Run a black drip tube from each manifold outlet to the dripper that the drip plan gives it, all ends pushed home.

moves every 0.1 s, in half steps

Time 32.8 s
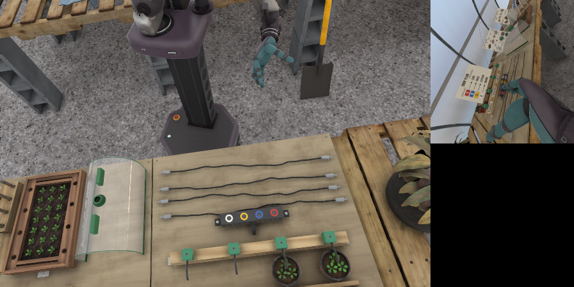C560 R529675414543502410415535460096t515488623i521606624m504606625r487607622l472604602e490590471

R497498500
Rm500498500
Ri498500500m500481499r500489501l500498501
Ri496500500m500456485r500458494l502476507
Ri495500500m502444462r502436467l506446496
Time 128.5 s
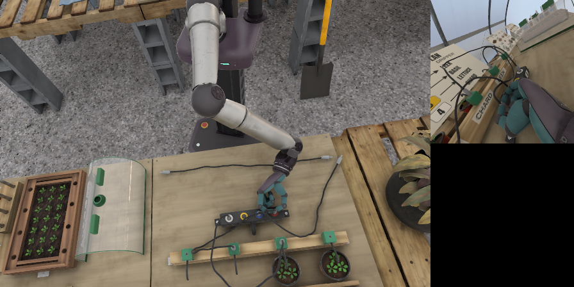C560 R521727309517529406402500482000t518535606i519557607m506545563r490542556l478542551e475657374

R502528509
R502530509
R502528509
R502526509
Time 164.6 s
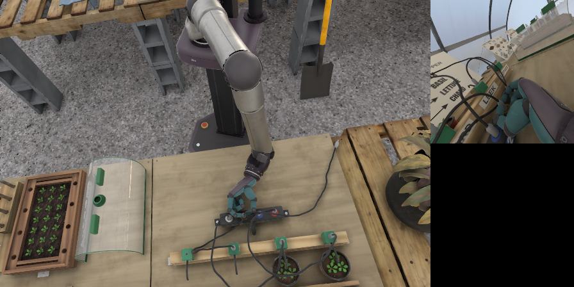C560 R496728307515526405402494483004t521533607i519559608m507545563r490543556l478542551e501635379

Rt499493500i499507500m499499505r500498504l501498503
Rt497497499m500499506r500499503l500499503
Ri499503499m500500506r500498507l500499504
Rt497501500m500500506r500499504l500499502
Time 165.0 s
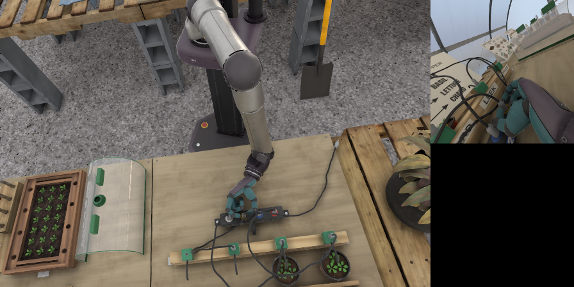C560 R495728307515526405402494483010t519529606i518564608m506544568r490542560l478541554e501635379

Ri499500500m500500505r500500504l501498504
Rm500499504r500500502l501499504
Rm500500502r500500502l501499504
Rr500500502l500500502
Rr500500502l500500501
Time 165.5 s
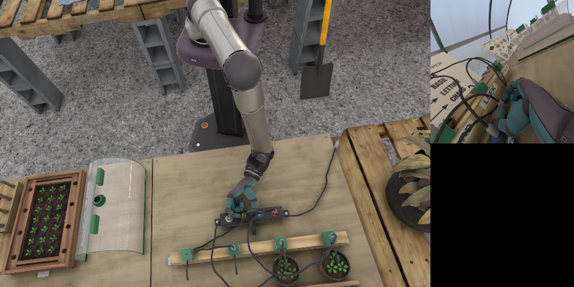C560 R495728307515526405402494483010t517529607i517565608m506543573r490541564l479539559e500635379

Rm500500501r500499501
R499498506t500498500i500502500r500499501
R496490524498496501500
R497482544501492504500
R505468560502482509500
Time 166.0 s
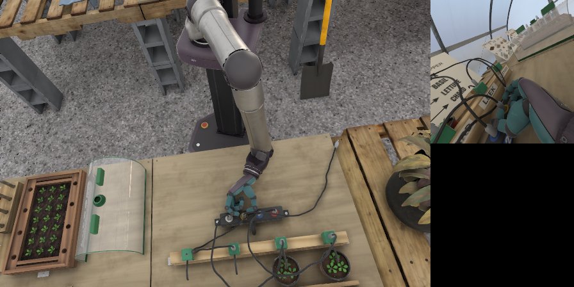C560 R495728309516526405402494482012t517528607i517566608m506543574r490540566l479539560e501633379

R516456564503472516500
R528452563504464520500
R535452556503460523500
R542454551503456523500
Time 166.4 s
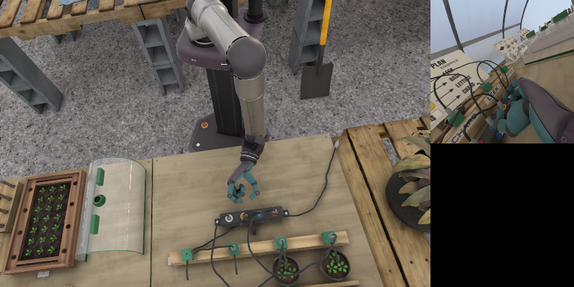C560 R499722318527530408406487468013t517528607i517567608m506543574r490540566l479539560e504625382

R546456548503456523500
R551458547505454525500
R554460544505454525500
R555464543505454525500e534456532
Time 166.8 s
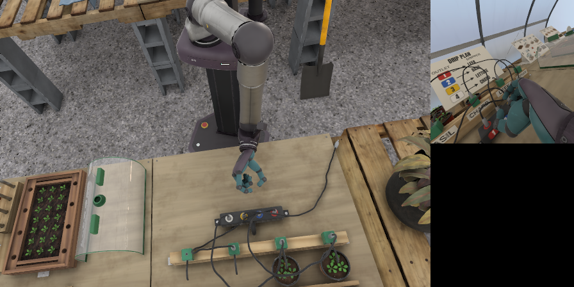C560 R508715326546538419421475444013t517528607i517567608m506543574r490540566l479539560e508618386

R558466543505456525500
R560468542505456525500
R561472543505454525500
R560476542505454525500
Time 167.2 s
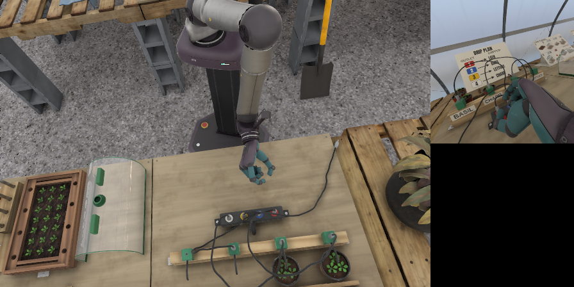C560 R517711332556546431438468428013t517528607i517567608m506543574r490540566l479539560e513611391

R562478542505454525500
R564482544505454525500
R565484542505454525500
R565490542505454525500
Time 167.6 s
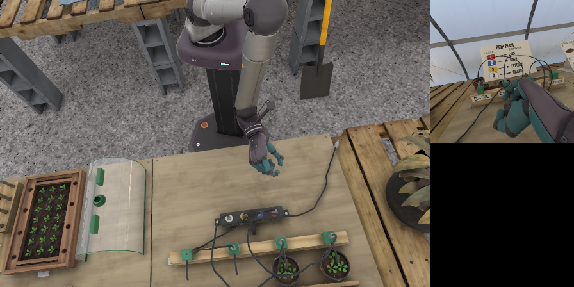C560 R528708340565557450465463414013t517528607i517567608m506543574r490540566l479539560e516605396

R567494541505456525500e522470536
R567496541505456525500e522472536
R568500543505456525500e521474535
R568502543505454525500e518476532
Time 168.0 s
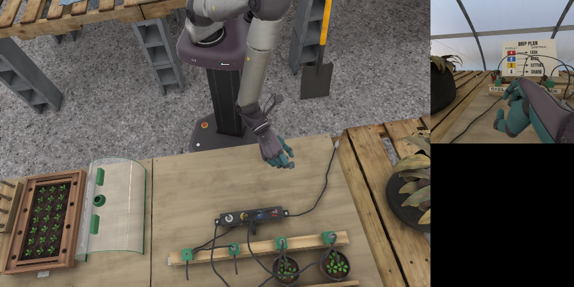C560 R539708346567567468492463407013t517528607i517567608m506543574r490540566l479539560e519601401

R567508541505454525500e515480529
R568510540505454525500e513484526
R568514540505454525500e516486526
R566518540505454525500
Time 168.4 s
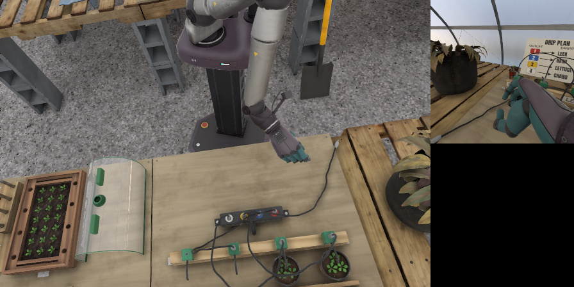C560 R550710353563576486520466408013t517528607i517567608m506543574r490540566l479539560e521598405

R566520540505454525500
R566522540505456525500
R567524538505456525500
R566526540505456525500
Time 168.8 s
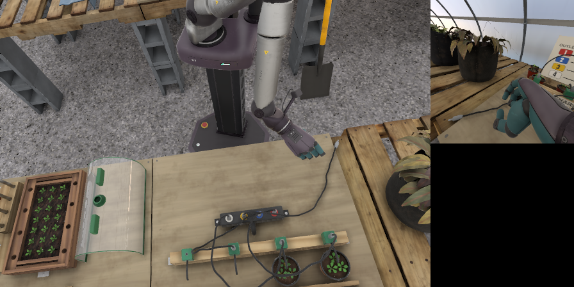C560 R560714359554584502546473415013t517528607i517567608m506543574r490540566l479539560e524597408

R566528540505454525500e519508513
R563532536506454526500
R563536536506454526500
R562540535505456525500
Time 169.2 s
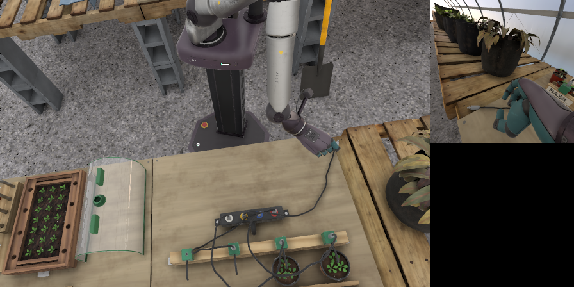C560 R570719365540590517568483429013t517528607i517567608m506543574r490540566l479539560e526598410

R559544535505456525500
R555550533503458523500
R551554531502462522500
R540554524503470516500
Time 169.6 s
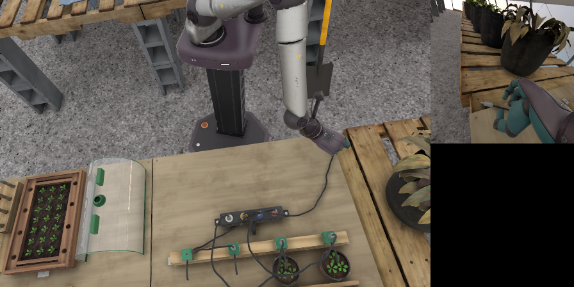C560 R579727371523594526584495446013t517528607i517567608m506543574r490540566l479539560e530604409

R527550517502480512500e531548500
R514534511
R506518508500494503500
hold
